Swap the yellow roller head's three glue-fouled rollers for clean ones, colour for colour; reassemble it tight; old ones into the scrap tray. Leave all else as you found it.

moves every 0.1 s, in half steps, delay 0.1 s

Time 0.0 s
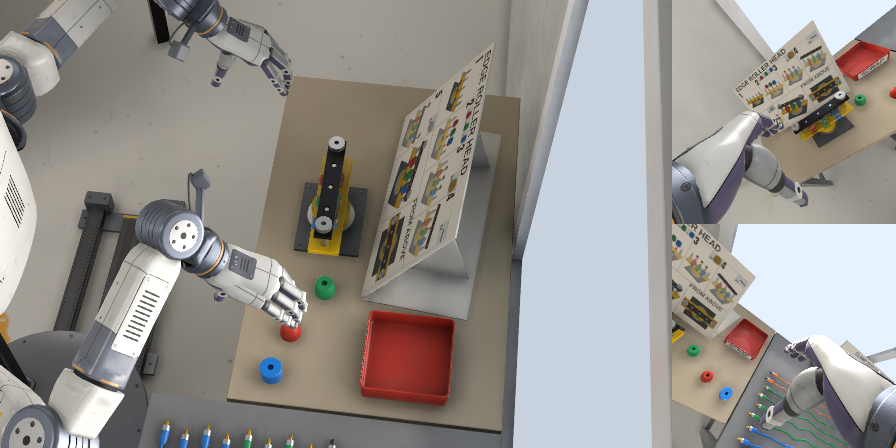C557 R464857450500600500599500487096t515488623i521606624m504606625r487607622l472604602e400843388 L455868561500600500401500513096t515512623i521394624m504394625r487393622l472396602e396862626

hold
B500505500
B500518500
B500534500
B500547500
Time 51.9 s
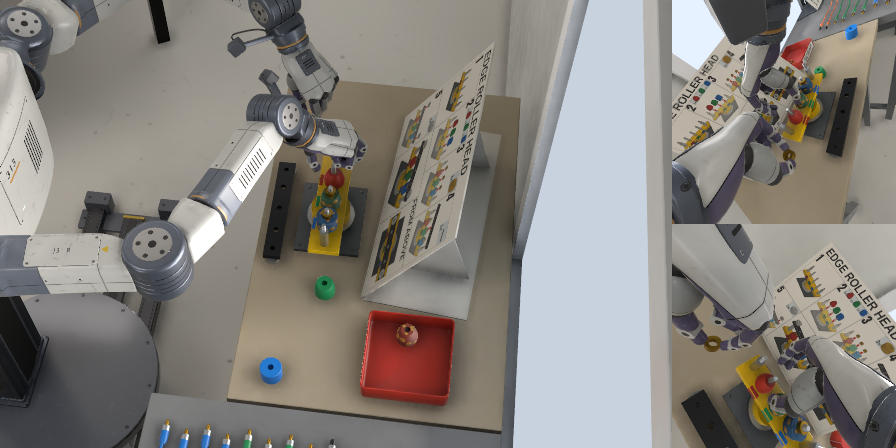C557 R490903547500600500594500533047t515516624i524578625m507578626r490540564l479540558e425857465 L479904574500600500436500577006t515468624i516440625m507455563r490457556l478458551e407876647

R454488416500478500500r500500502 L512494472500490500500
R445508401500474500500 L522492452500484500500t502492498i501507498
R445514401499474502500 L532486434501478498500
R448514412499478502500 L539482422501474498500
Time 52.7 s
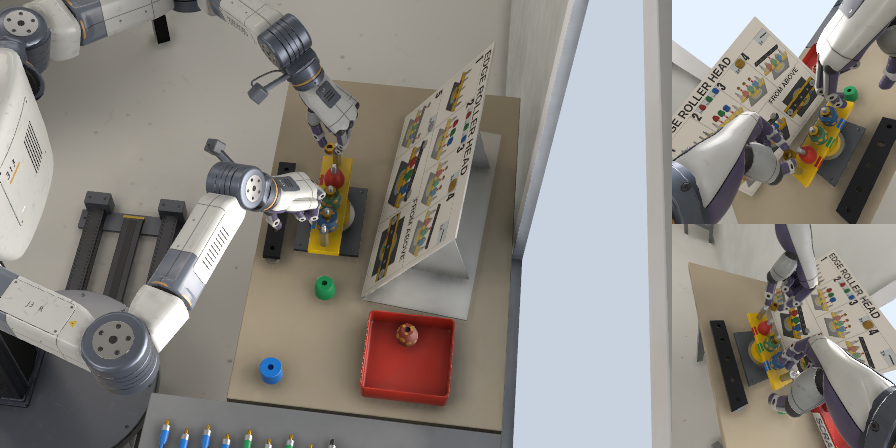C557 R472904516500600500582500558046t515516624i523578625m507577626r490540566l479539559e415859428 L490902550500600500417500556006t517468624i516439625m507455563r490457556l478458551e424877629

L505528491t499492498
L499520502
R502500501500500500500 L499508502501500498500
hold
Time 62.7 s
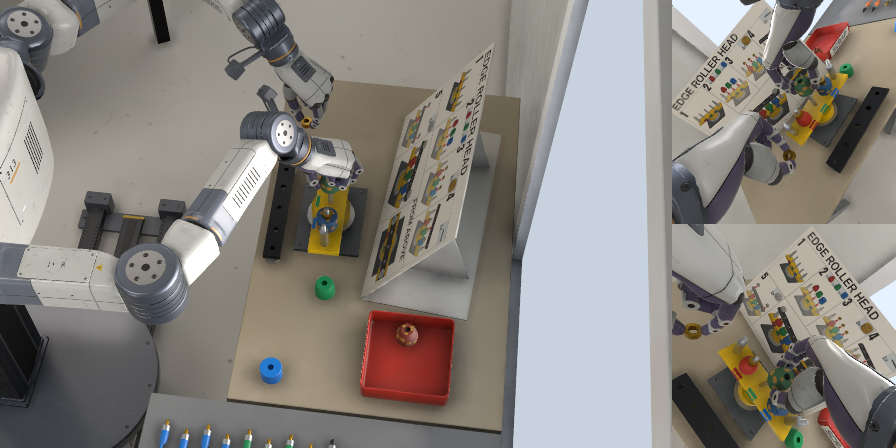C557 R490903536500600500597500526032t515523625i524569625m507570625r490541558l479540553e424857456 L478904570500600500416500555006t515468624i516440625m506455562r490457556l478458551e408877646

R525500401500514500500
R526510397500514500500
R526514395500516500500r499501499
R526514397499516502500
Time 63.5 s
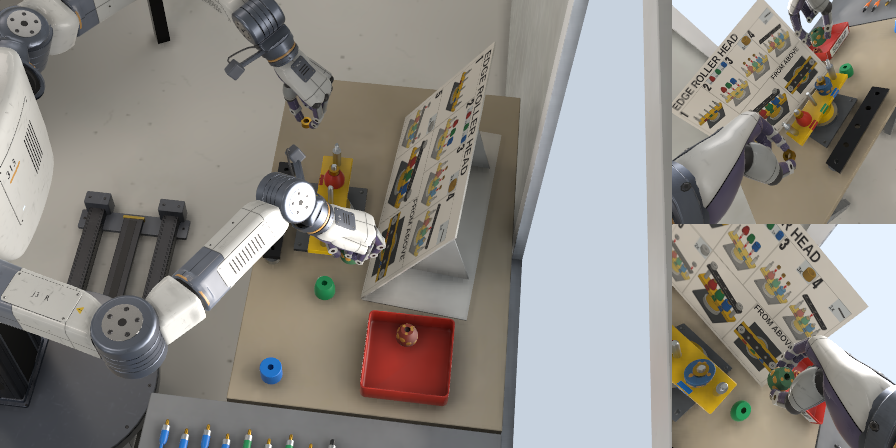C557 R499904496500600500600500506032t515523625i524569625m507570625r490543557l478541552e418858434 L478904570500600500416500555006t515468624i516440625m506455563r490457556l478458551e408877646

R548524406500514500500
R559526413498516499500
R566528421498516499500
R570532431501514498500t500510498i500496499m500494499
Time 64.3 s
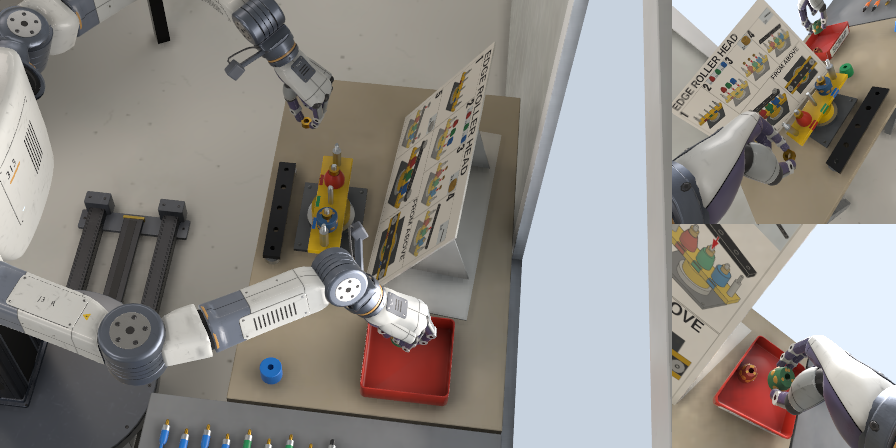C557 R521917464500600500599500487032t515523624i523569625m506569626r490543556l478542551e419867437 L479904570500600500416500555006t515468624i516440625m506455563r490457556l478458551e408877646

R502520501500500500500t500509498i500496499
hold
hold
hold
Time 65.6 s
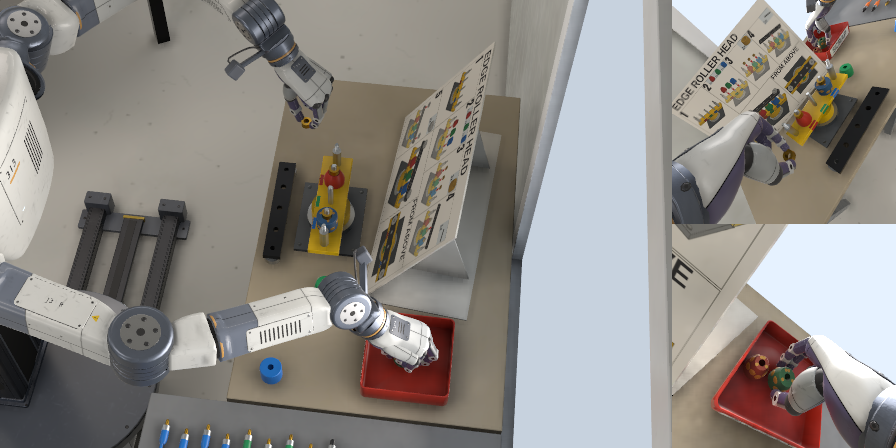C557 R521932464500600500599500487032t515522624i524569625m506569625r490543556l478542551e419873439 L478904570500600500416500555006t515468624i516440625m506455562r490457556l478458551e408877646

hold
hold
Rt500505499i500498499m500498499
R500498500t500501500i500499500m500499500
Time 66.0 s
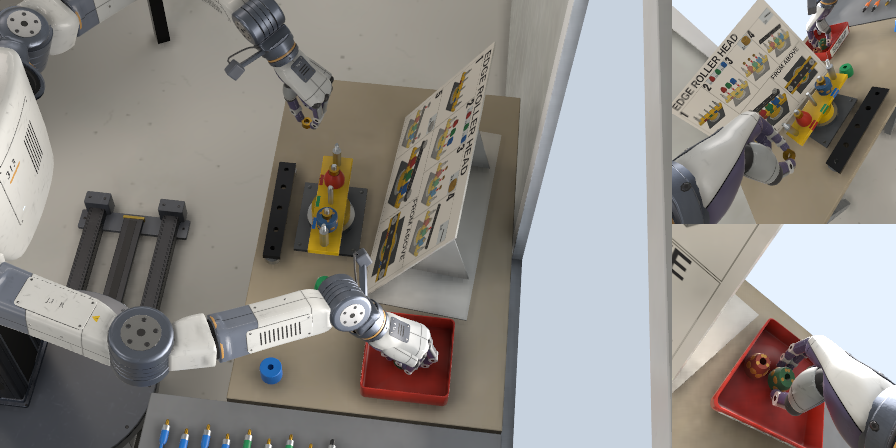C557 R521933464500600500599500487032t515522624i524569625m506569625r490543556l478542551e419874439 L478904570500600500416500555005t515467624i515439626m506455562r490457556l478458551e408877646

R500496500t500498500i500502500m500502500
R500494500t500496500i500504500m500504500
R500484500t500493500i500508500m500509500r500499502l500499501
R500470500t500495500m500507500r500498505l501497503
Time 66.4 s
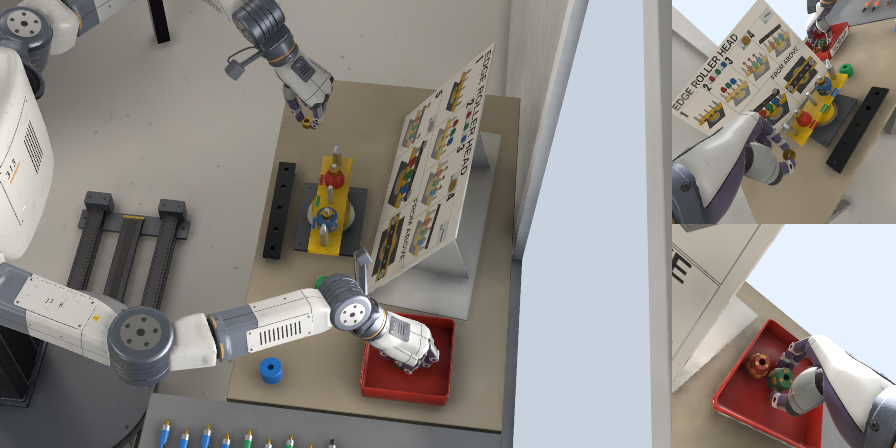C557 R521932464500600500599500487041t514518624i524573625m506574626r490543556l478542551e419873439 L478904570500600500416500555005t515467624i515439626m506455562r490457556l478458551e408877646

R500448500t501498500r500499504l501498506
R497432503r500497504l501498505
R480428519500494500500r500498504l500500502
R459438540500486500500l500500502
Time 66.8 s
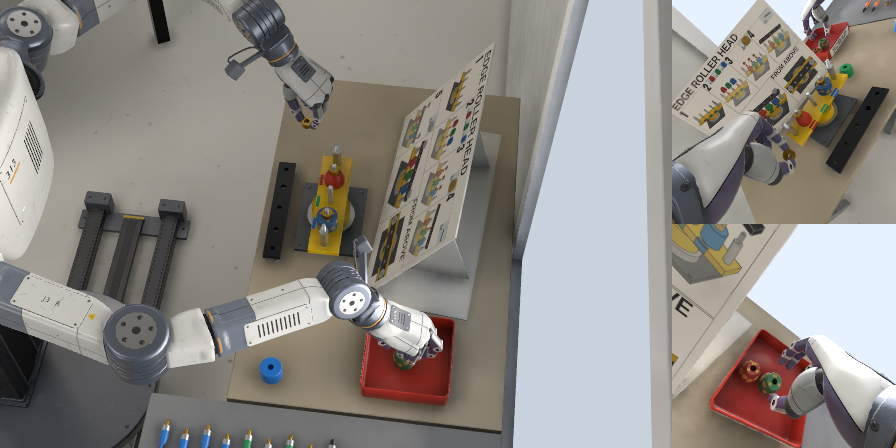C557 R520920466500600500599500488047t515516624i524577625m506578625r490540562l478539557e419867436 L479904570500600500416500555005t515467624i515439626m506455562r490457556l478458551e408877646

R439460559500480500500
R424482574500476500500r500500502
R416496582501472502500l501500502
R415500584501472502500r500501502
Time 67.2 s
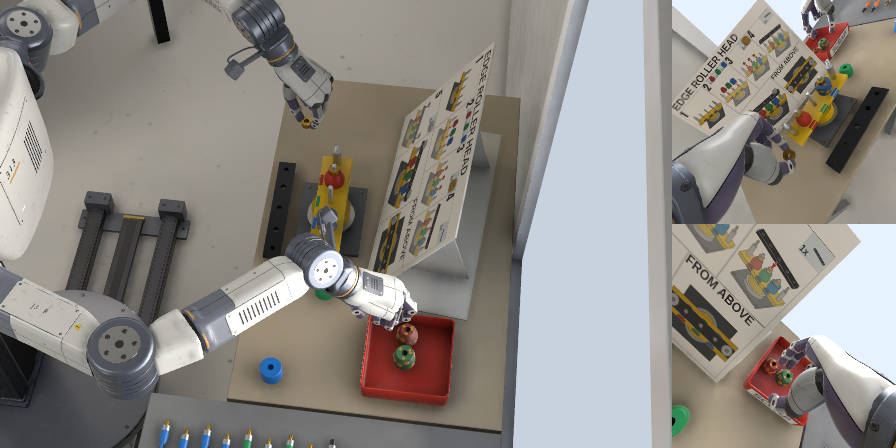C557 R508914477501600499600499502047t515516624i524577625m506578625r490539565l478539558e416864430 L478904570500600500416500555005t515467624i515439626m506455562r490457556l478458551e408877646

R417506584501472502500
R421516579500474500500
R431530567499476502500
R448540550501482502500
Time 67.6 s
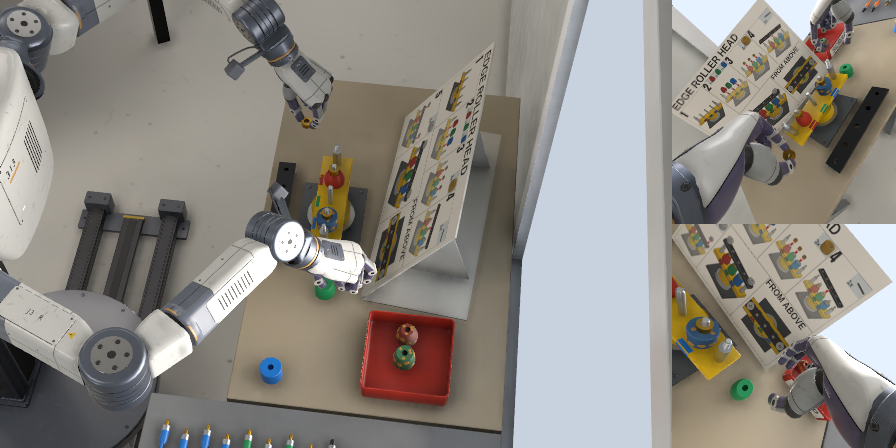C557 R492916494501600499598499521047t515516624i524577625m506578625r490540566l479539560e413864425 L478904570500600500416500555005t515467624i515439626m506455562r490457556l478458551e408877646

R473544528
R491540510
R499522502500500500500
R500508500
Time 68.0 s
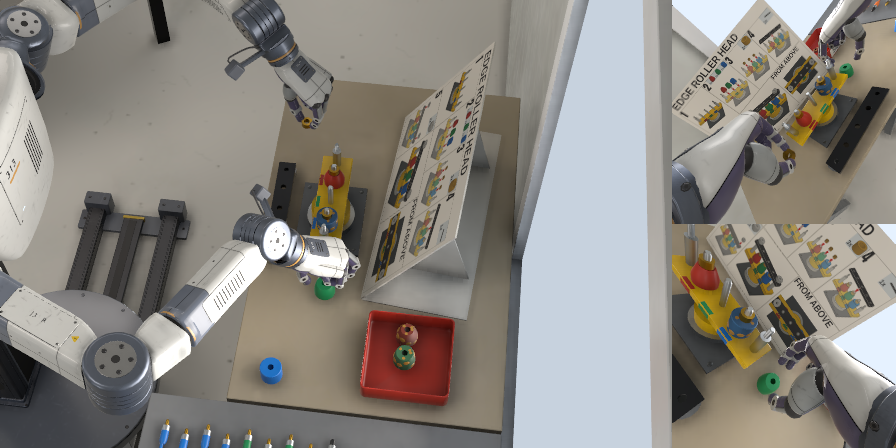C557 R487924499500600500597500526047t515516624i524577625m506578625r490540566l479539560e413868426 L479904570500600500416500555005t515467624i515439626m506455562r490457556l478458551e408877646

Lt500492498i502510497
hold
hold
R500510500t500498500i500502500m500501499
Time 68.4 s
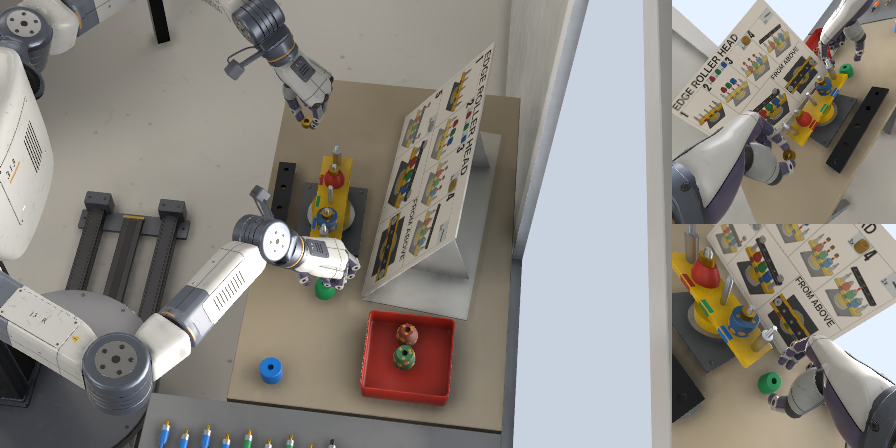C557 R487924499500600500596500526047t515516624i524577625m506578625r490540566l479539560e413868426 L478904570500600500416500555006t515468624i516440626m506455562r490457556l478458551e408877646

R499522502m500501499
R498536501m500501500
R498540499
R500536500
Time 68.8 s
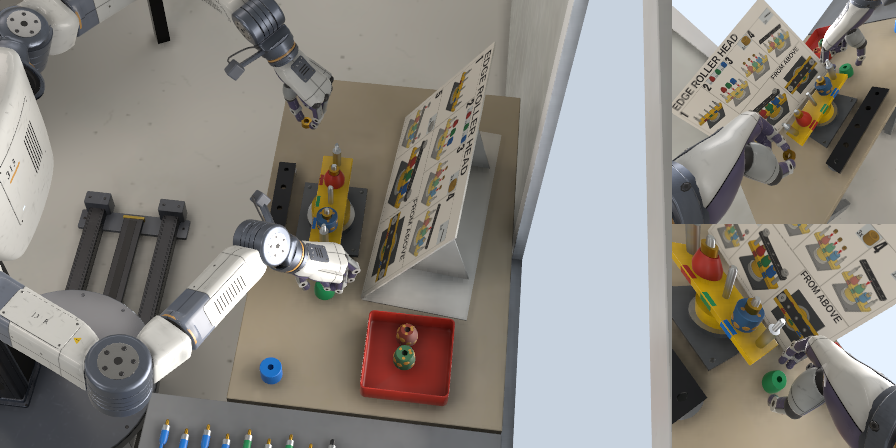C557 R486931499500600500596500526051t515514624i524579625m506580625r490540566l479539560e413871426 L478904570500600500416500555006t515468624i516440626m506455562r490457556l478458551e408877646

R500526500
R500514500
hold
hold
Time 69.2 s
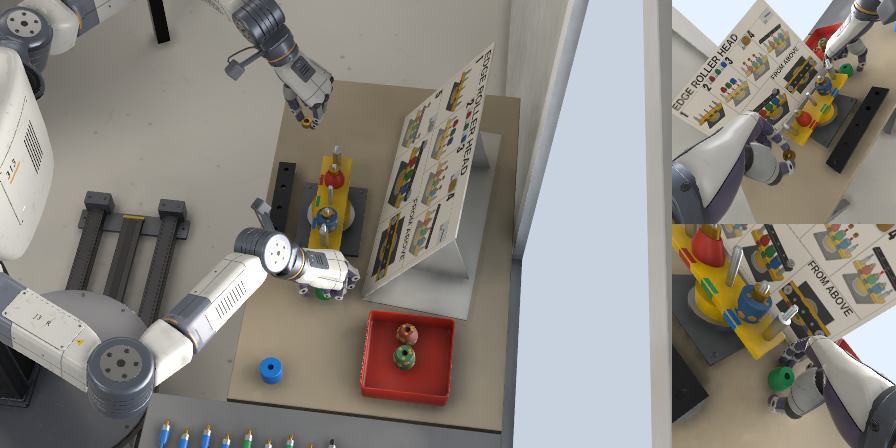C557 R486934499500600500596500526051t515514624i524579625m506580625r490540566l479539560e413873426 L478904570500600500416500555006t515468624i516440626m506455562r490457556l478458551e408877646

hold
Rt500505500i500495500m500495500 Lt502491497
hold
Rt500505500i500495500m500495500
Rt500504500i500496500m500495500
Rt500504500i500496500m500495500
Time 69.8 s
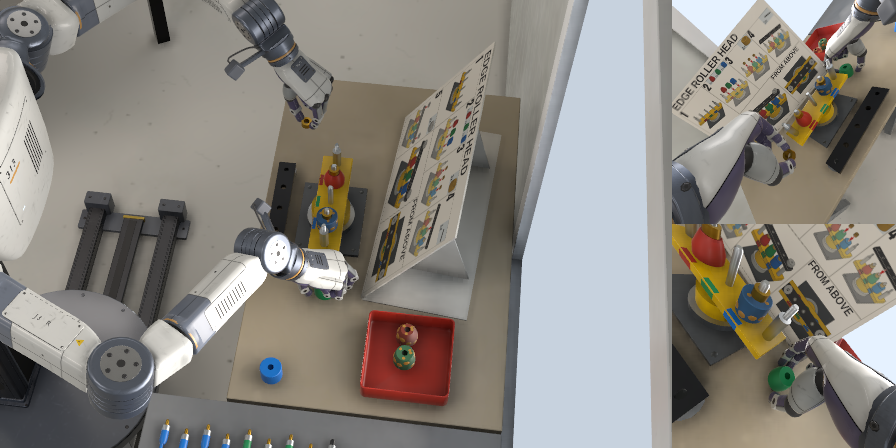C557 R486934499500600500596500526041t515519624i524574625m506575625r490540566l479539560e413873426 L478904570500600500416500555005t515468624i516440626m506455562r490457556l478458551e408877646

Ri500496500m500495500
Rt500503500i500496500m500495500
Rt500499500i500496500m501500500
Rt500502500i499500500m500499500
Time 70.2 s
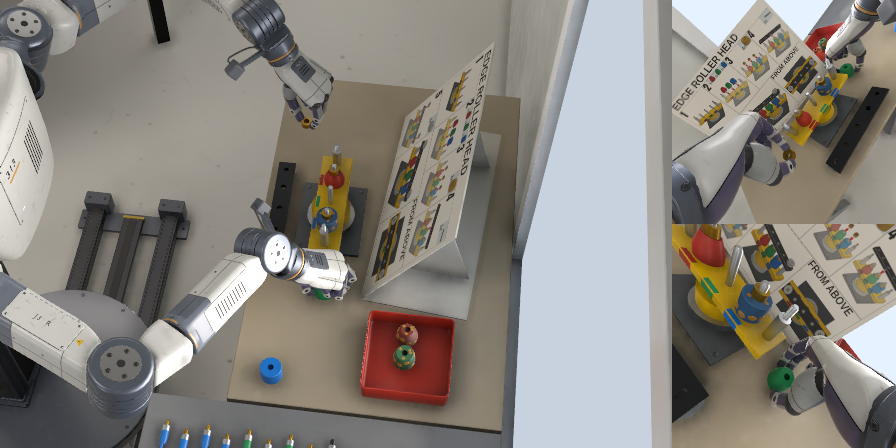C557 R486934499500600500596500526034t515521624i524569625m506569626r490540566l479539560e413873426 L478904570500600500416500555005t515468624i516440626m506455562r490457556l478458551e408877646

Rt500507499i500499500m500498499r500500498l500500499
Rt501512498i499497499m500495498r500500497l500500497
Rt501512498i500496499m500494498r500500497
R500492500i499494499m500493498r500500497l501500497
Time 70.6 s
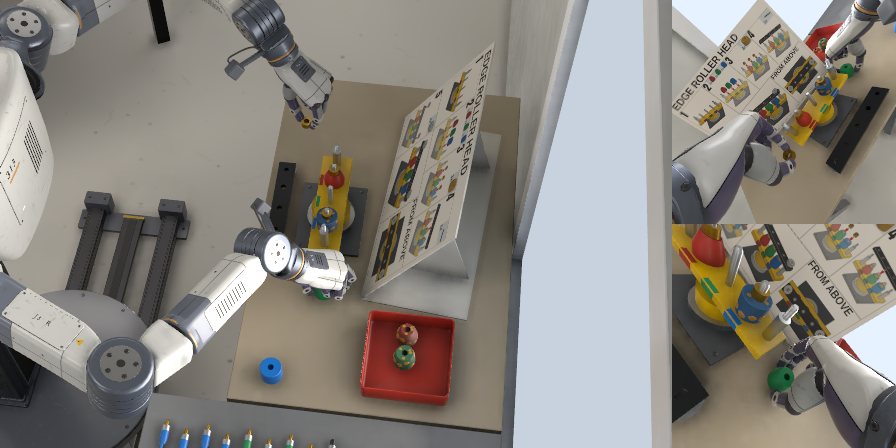C557 R486934499500600500596500526032t515522624i524570625m506569625r490540564l479539558e413873426 L478904570500600500416500555005t515468624i516440626m506455562r490457556l478458551e408877646

R500476500r500500497
R503454503t500511498r500500497l501501498
R508432507r500500497l500500498
R516416517
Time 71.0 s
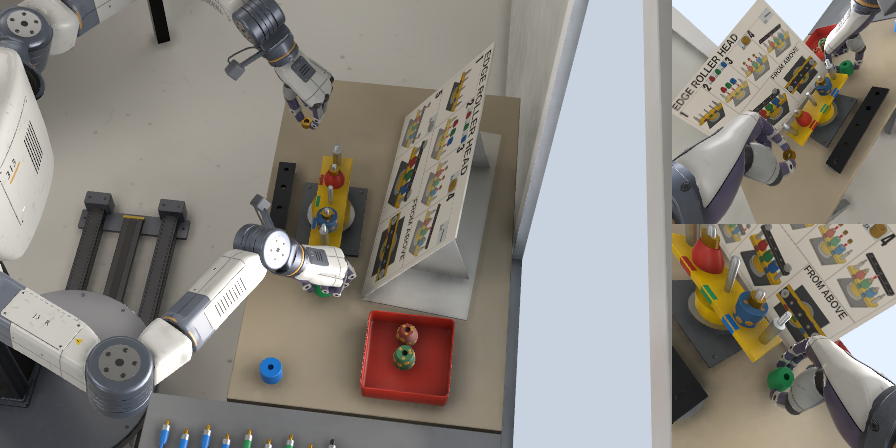C557 R487928499500600500596500526032t515522624i523569625m506569625r490540561l479540555e414869426 L478904570500600500416500555005t515468624i516440626m506455562r490457556l478458551e408877646

R526408526r500501497l500500498
R533402539
R534404547
R525416564r500501499l500501499
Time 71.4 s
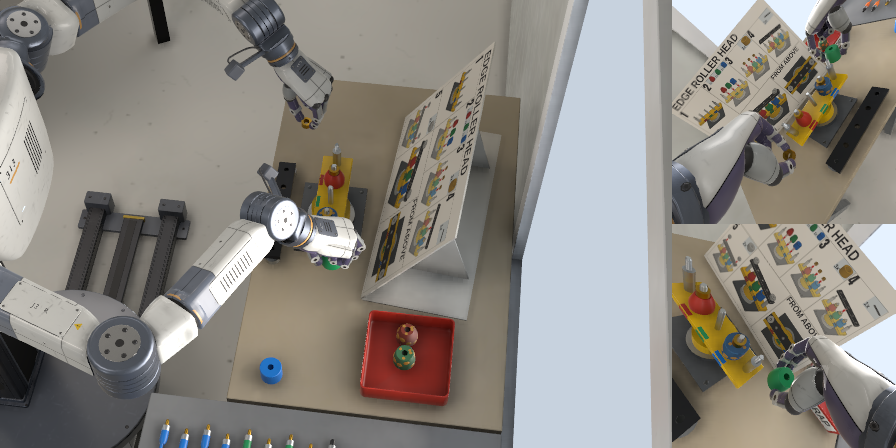C557 R491912504500600500596500526032t515522624i523569625m506569625r490541558l479540553e417862431 L478904570500600500416500555005t515468624i516440626m506455562r490457556l478458551e408877646

R510436582
R494460600
R480484607r499501499l500501499
R474506599
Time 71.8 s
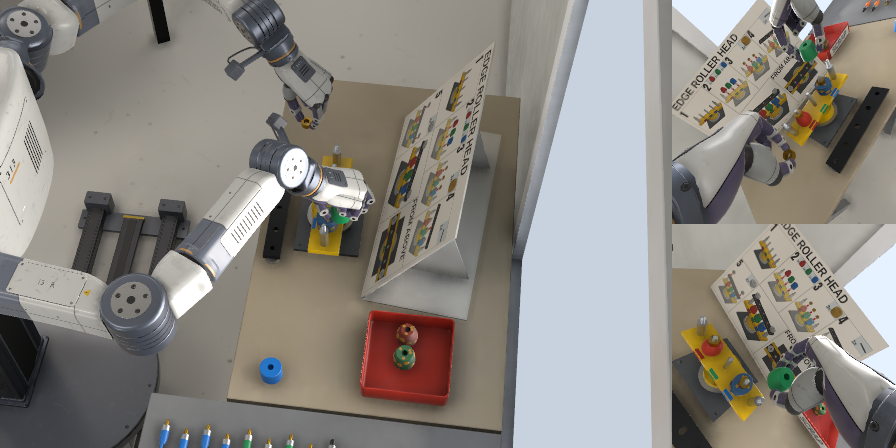C557 R493898522500600500596500526032t515522624i523569625m506569625r490542557l478541552e423854449 L478904570500600500416500555005t515468624i516440626m506455562r490457556l478458551e408877646

R477522581
R486532550
R493536523
R497528503
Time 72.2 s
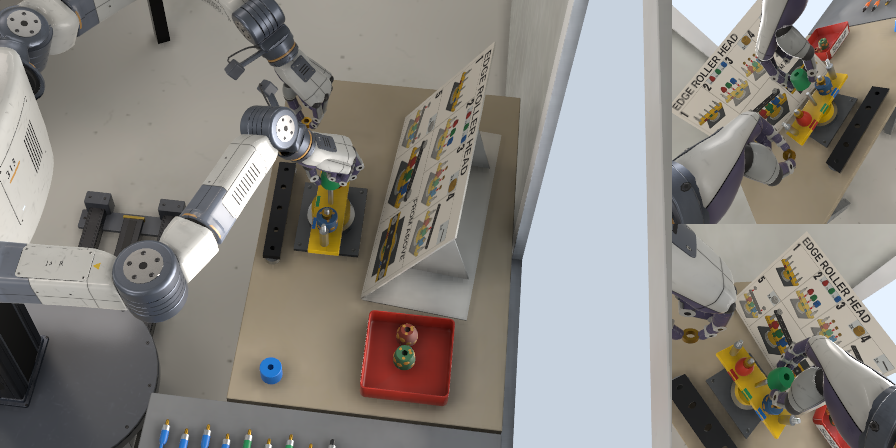C557 R489902537500600500597500526032t515522624i523569625m506569625r490542556l478542551e425856458 L478904570500600500416500555005t515468624i516440626m506455562r490457556l478458551e408877646

R499514498 Lt502492498i501509497
hold
R500500500
R500500500500498500500
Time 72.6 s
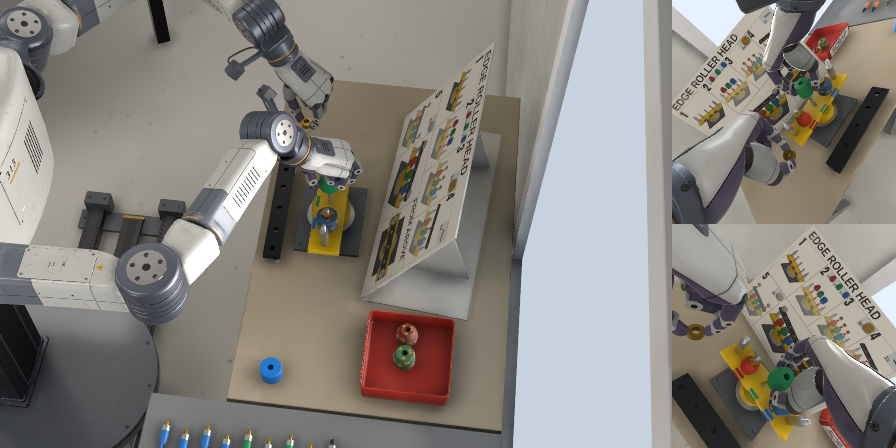C557 R489905537500600500597500526032t515522624i523569625m506569625r490542556l478542551e425857457 L478904570500600500416500555006t516468624i516440626m506455562r490457556l478458551e408877646

hold
R500500500
hold
hold
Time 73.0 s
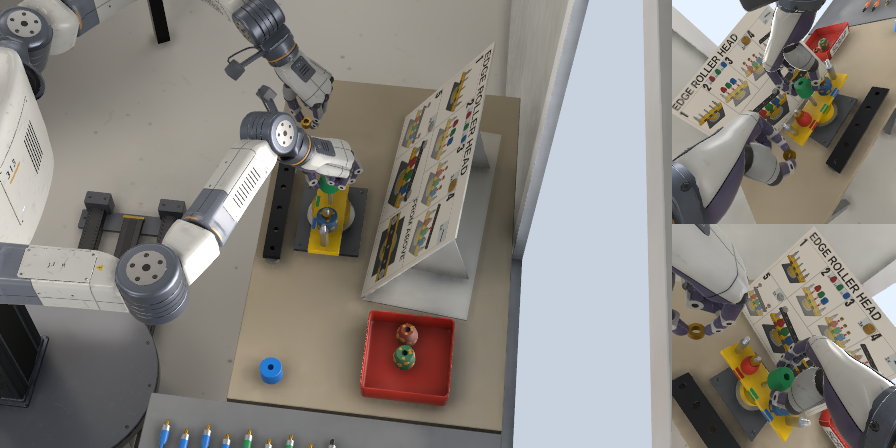C557 R489905537500600500596500527032t515522624i523569625m506569625r490542556l478542551e425857457 L478904570500600500416500555006t516468624i516440626m506455562r490457556l478458551e408877646

R502500501
R502502499
R502504499
R502508501
R500510500
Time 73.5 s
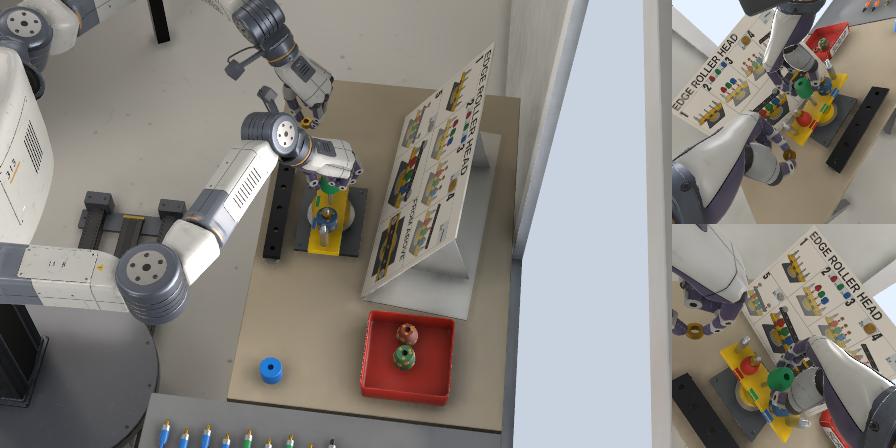C557 R490906537500600500596500527032t515522624i523569625m506569625r490542556l478542551e425858457 L478904570500600500416500555006t516468624i516440626m506455562r490457556l478458551e408877646

R500512500
R500512500
R500512500
R500510500
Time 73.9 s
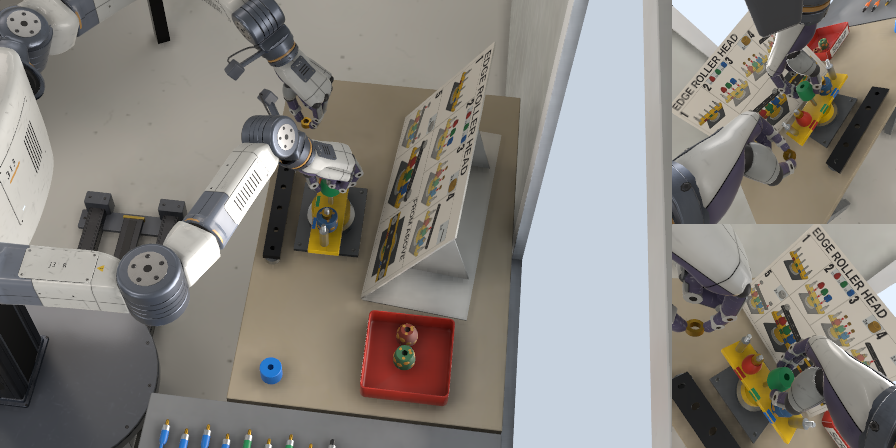C557 R490908537500600500596500527032t515522624i523569625m506569625r490542556l478542551e425859457 L478904570500600500416500555006t516468624i516440626m506455562r490457556l478458551e408877646

R500510500
R500510500
R500512500i500495499m500495499r500501500
R500512500
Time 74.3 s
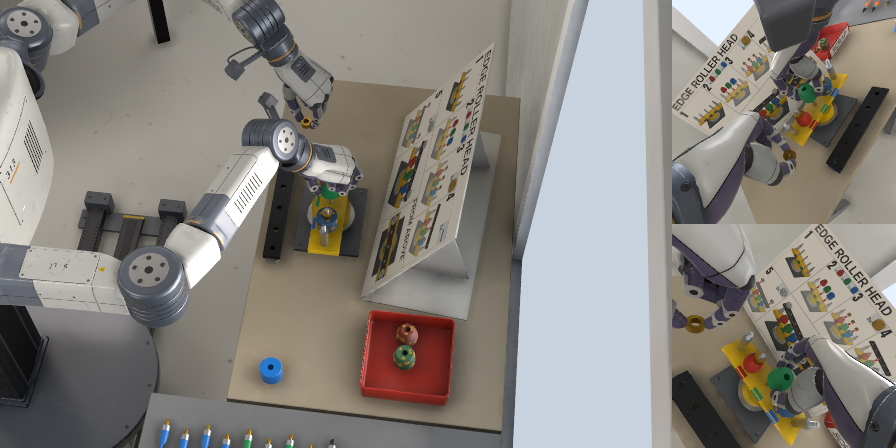C557 R490911537500600500596500527032t515522624i524569625m506569625r490542556l478542551e425860457 L478904570500600500416500555006t516468624i516440626m506455562r490457556l478458551e408877646

R500512500
R500512500
R500512500 Lt500491498
R500510500
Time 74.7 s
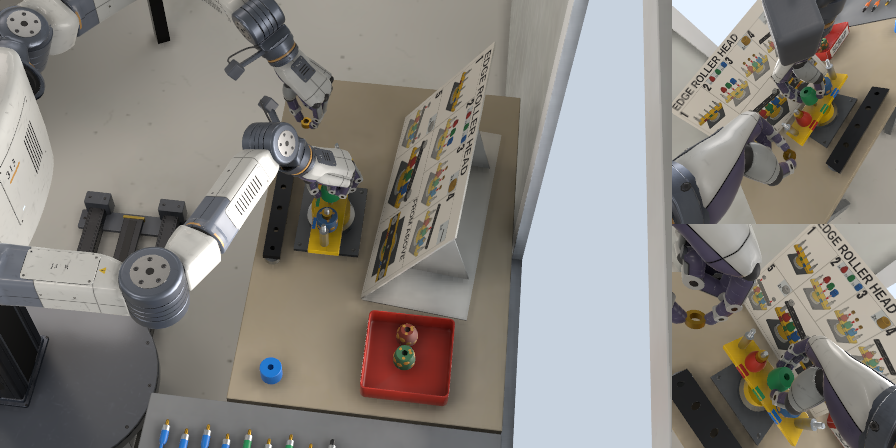C557 R490913537500600500596500527032t515522624i524569625m506569626r490543556l478542551e425861457 L478904570500600500416500555006t516468624i516440625m506455562r490457556l478458551e408877646

R500510500
R500510500
R500512500
R500510500
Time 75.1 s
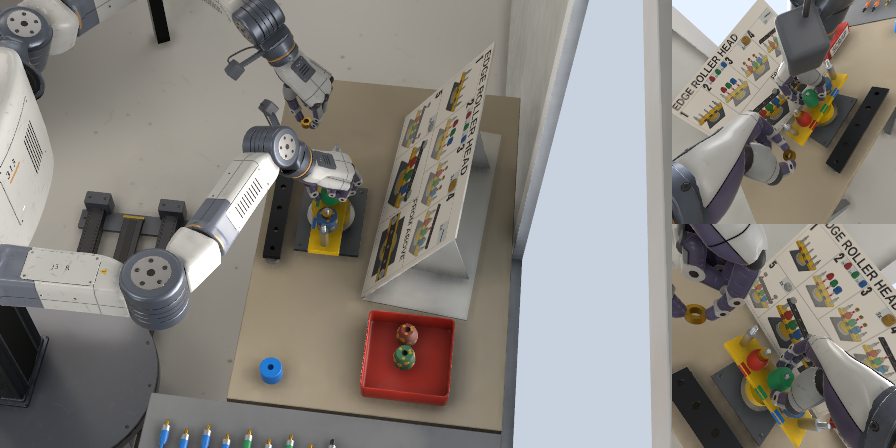C557 R489915537500600500596500527032t515522624i524569625m506569626r490543556l478542551e425863457 L478904570500600500416500555006t515468624i516440625m506455562r490457556l478458551e408877646

R500510500
R500510500
R500512500
R500512500
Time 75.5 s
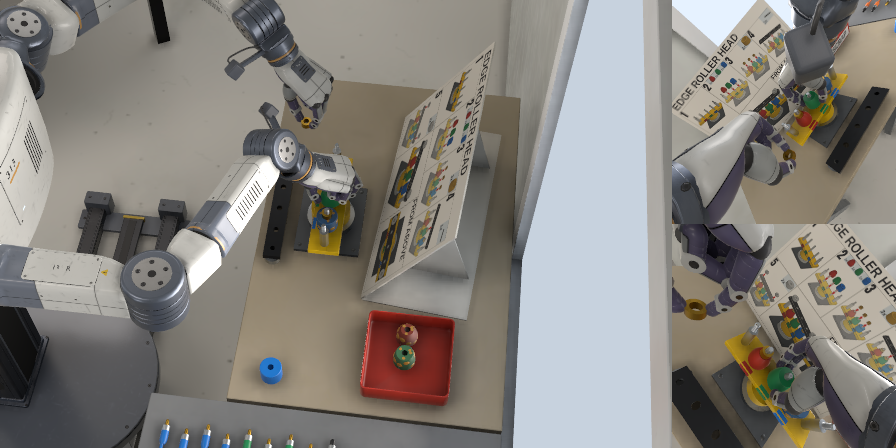C557 R490917537500600500596500527032t515522624i524569625m506569626r490543556l478542551e425863457 L478904570500600500416500555006t515468624i516440625m506455562r490457556l478458551e408877646

R501512498
R501510498
hold
hold
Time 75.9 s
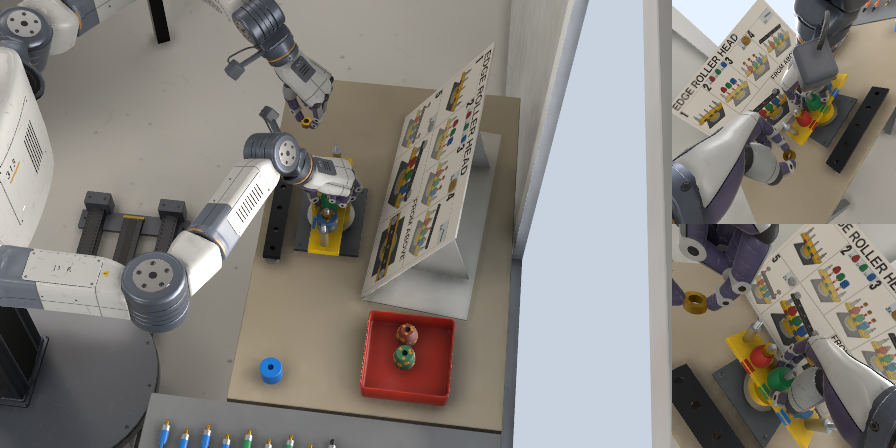C557 R490919537500600500596500527032t515522624i524569625m506569626r490543556l478542551e425865457 L478904570500600500416500555006t515468624i516440625m506455562r490457556l478458551e408877646

R500500500t501509498i499496499m500496499
R500498500t500503500i500499500m500499500
Rt500499500i500501500m500501500
R500494500t500497500i500503500m500503500
R500484500t500495500i500505500m500505500
R500470500t500493500i500507500m500508500r500498503l501498502
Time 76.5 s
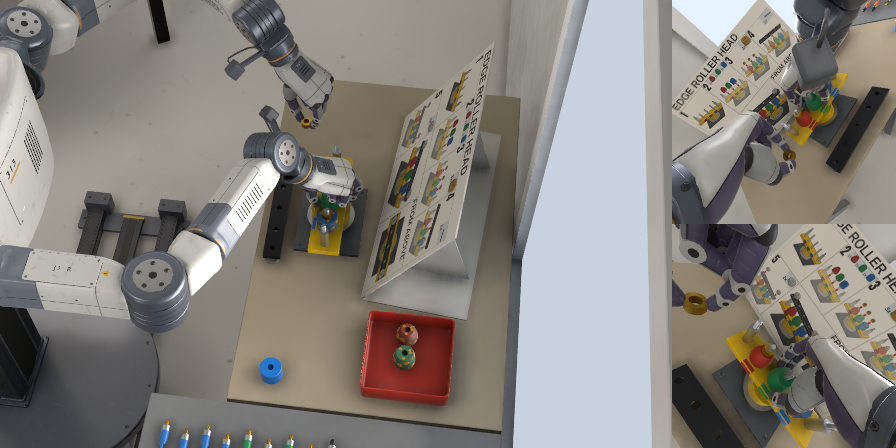C557 R490918537500600500596500527039t515519624i524572626m507572626r490543556l478542551e425864457 L478904570500600500416500555006t515468624i516440625m506455562r490457556l478458551e408877646

R500452500t500497500m500506500r500497504l501497503
R499436498r500498507l501498506
R493426488500496500500m500500499
R483432472500492500500r500500504l500500503 L501500498
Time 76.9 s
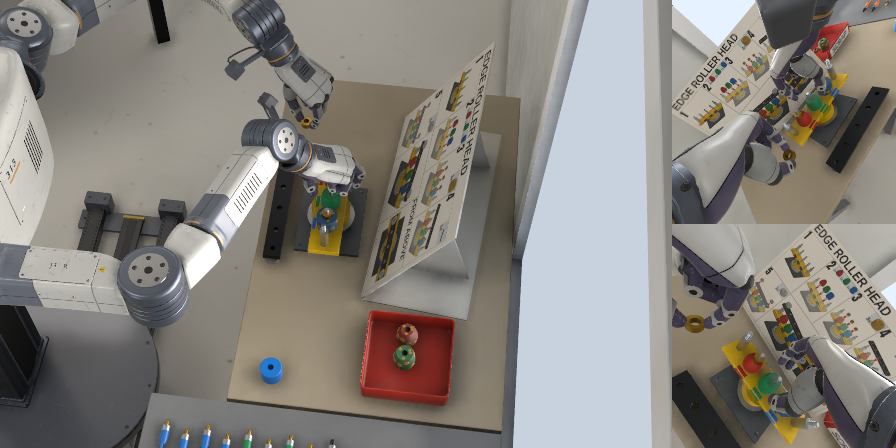C557 R489906536500600500596500528047t515516624i524577626m507578626r490540563l479539557e424858456 L478904570500600500416500555006t515468624i516440625m506455562r490457556l478458551e408877646

R468456445500484500500l500500502 L504498487
R452482420500476500500r500500502l500500502 L510496472
R445504403499470502500 L516492453
R445512403501470502500 L520490439e546496457
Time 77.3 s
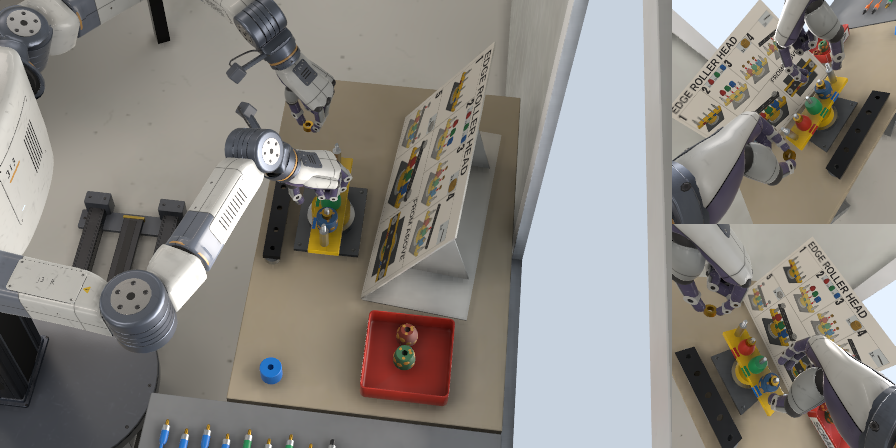C557 R480900522501600500591500542047t515516624i524578626m507577625r490540565l478539559e419856438 L480903565500600500416500555006t515468624i516440625m506455562r490457556l478458551e412877643

R450516413501474502500 L526488424
R455516426500478500500 L531484413
R467516447500482500500 L532484409
R479514465499488502500 L530488411
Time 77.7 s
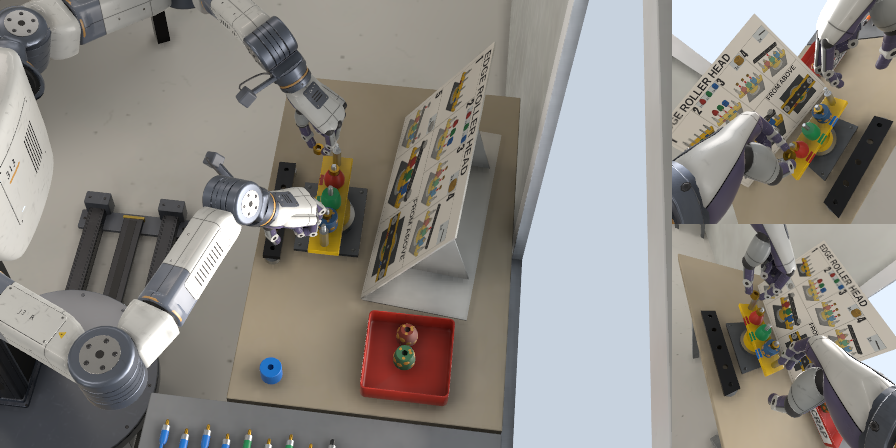C557 R471903507501600500583499556047t515516624i524578626m507577625r490540566l478539559e410859421 L486901548500600500416500555006t515468624i516440625m506455562r490457556l478458551e424877629

R490508483499494502500 L524506430
L516522453
L508530479
R499498502 L502528492
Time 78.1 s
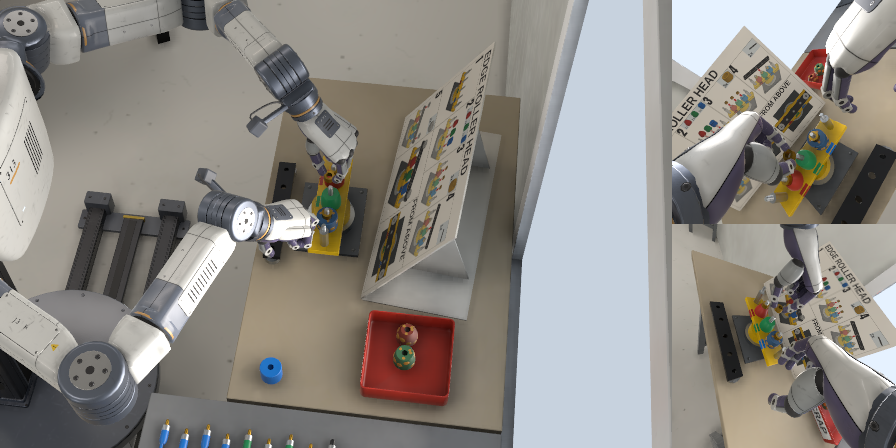C557 R470904504500600500581500558047t515516624i524578626m507577625r490540566l478539559e408860418 L490904537500600500416500555006t515468624i516440626m506455562r490457556l478458551e429878620

L500518500
hold
hold
hold
hold
